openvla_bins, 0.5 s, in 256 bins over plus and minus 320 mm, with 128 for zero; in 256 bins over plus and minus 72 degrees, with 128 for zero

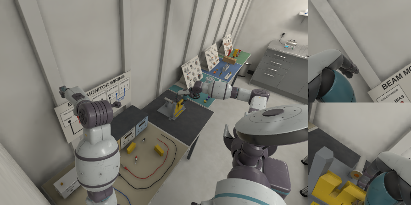R 247 -2 1581, -8 76 65, -79 -44 42, 19, tips 22 38 153, 29 77 155, 5 77 154. L -337 20 724, -46 39 80, 58 81 -7, 119, tips 21 14 152, 30 -130 154, 6 -130 154. Base. Camera 1113, 9 -76 -64

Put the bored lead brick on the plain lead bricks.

126 128 129 128 128 128 8 128 128 128 128 128 128 128 128 128 128 128 128 128 128 128 255 128 128 128 128 128 128 128 128 128 128 128 128
